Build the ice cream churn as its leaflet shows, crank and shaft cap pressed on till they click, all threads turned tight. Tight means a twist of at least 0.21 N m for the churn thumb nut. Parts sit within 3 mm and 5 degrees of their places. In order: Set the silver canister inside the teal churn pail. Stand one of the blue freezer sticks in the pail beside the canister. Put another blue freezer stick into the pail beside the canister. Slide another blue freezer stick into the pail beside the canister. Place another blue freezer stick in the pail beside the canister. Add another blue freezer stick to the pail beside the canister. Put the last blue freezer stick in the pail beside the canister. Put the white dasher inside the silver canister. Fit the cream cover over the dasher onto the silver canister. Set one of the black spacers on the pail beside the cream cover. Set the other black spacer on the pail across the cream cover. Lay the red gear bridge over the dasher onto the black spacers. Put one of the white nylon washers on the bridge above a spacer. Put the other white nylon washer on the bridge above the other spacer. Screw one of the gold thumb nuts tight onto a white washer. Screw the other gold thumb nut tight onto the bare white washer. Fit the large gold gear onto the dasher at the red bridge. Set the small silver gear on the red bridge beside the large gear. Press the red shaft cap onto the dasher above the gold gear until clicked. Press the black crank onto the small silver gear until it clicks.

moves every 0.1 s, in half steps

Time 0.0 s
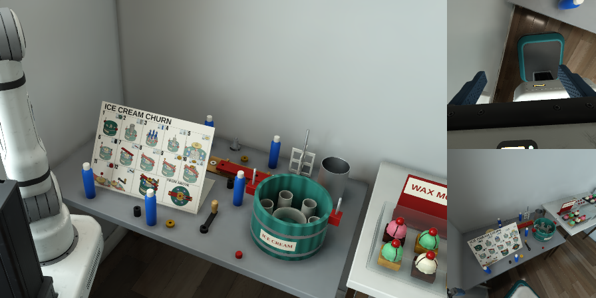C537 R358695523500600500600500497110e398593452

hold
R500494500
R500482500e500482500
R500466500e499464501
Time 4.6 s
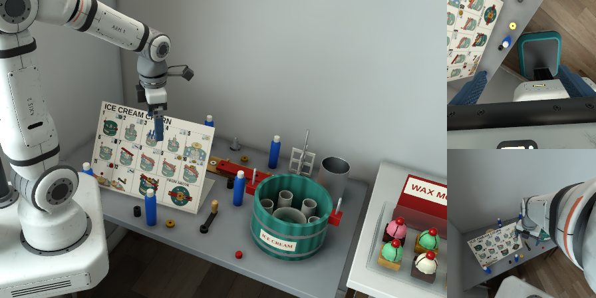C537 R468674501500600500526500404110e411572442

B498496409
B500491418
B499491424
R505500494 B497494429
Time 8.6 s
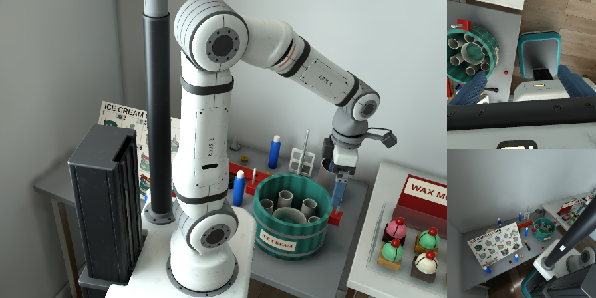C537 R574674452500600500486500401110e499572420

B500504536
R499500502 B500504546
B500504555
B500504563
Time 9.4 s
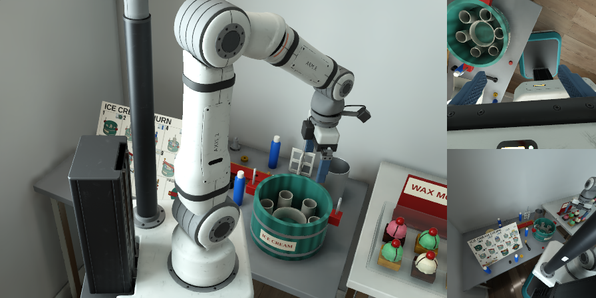C537 R564674472500600500510500400110e499572423

B501505601
B502505608
R501500502500498500500 B502504611
B501504613
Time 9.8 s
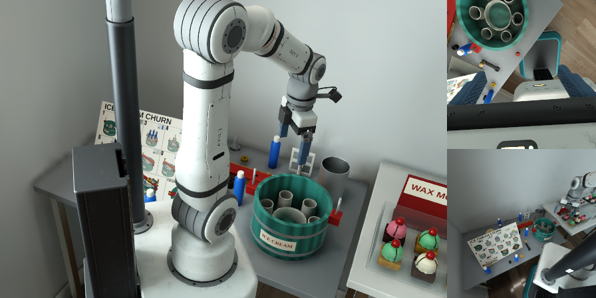C537 R552674489500600500532500405110e499572426

B502505616
B503506617
B501503617
R499498494 B500503619
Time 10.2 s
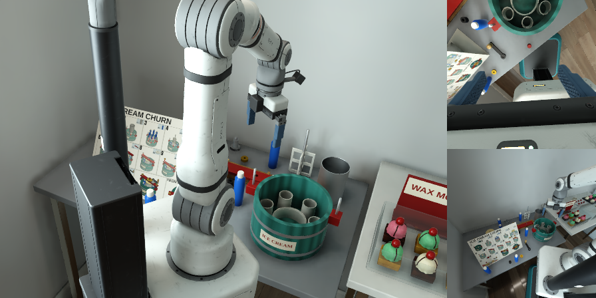C537 R533675503500600500555500417110e498572428

B506509613
B505506601
B500499587
B500501594
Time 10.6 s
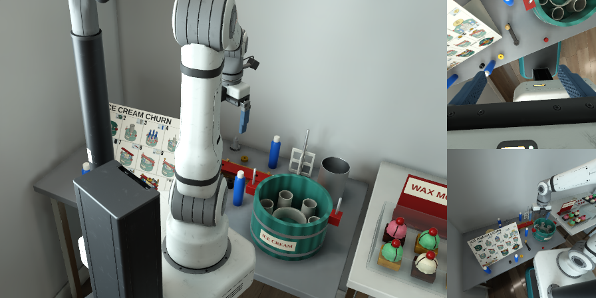C537 R509674513500600500576500435110e496572433

B501505592
B496501589
B495499589
B499505582
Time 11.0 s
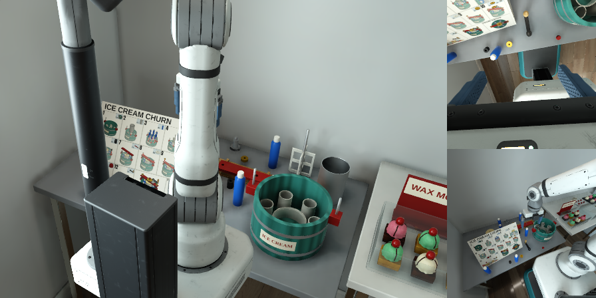C537 R490673515500600501588501453110e494572435

R495506515 B499505578
B497500567
B499502566
B501505560
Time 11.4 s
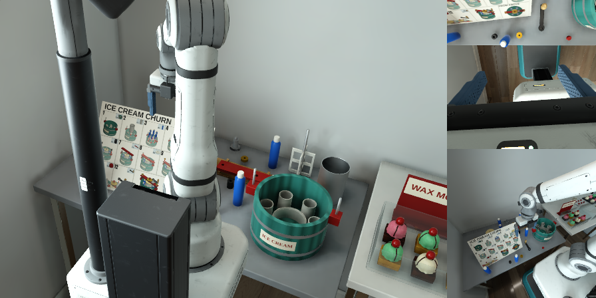C537 R473673514499600501595501470110e491572436

B499502551
R504500498500502500500 B498500544
R509494489 B500502538
B500503531
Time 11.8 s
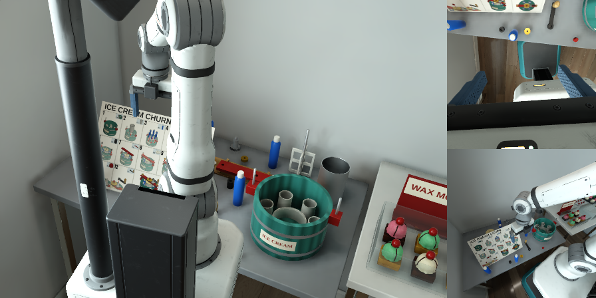C537 R463674513500600501598500479110e490572437

B499501523
hold
R505498496
R499502504
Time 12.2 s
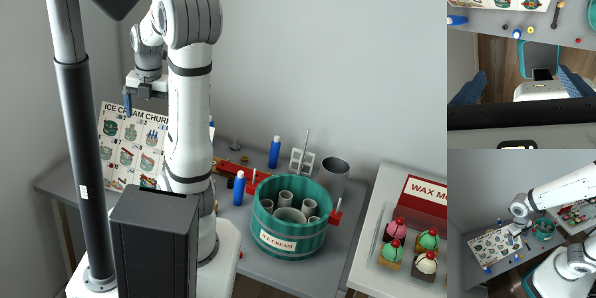C537 R460674513500600501598500482110e489572437

hold
hold
hold
hold
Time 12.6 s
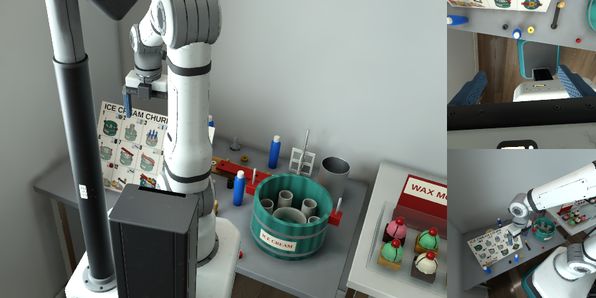C537 R460674513500600500598500482110e489572437

hold
hold
hold
R526510509 B500500500
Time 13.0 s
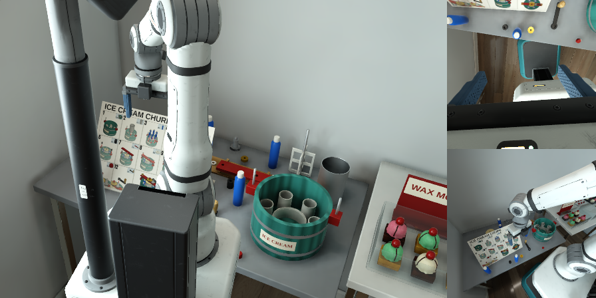C537 R460674513500600500598500482110e489572437

R554520518
R579530524500502500500
R591536528
R599538531
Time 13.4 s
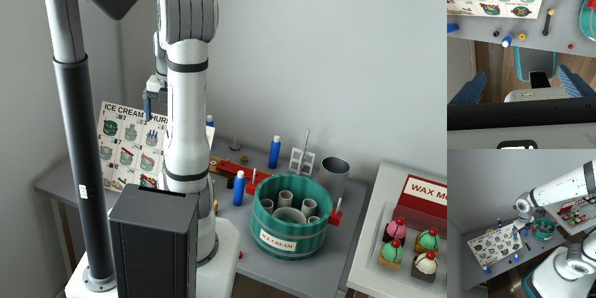C537 R475680518499600500598501481110e488572441

R601538532
R601538532501502498500
R601538532
R602540531
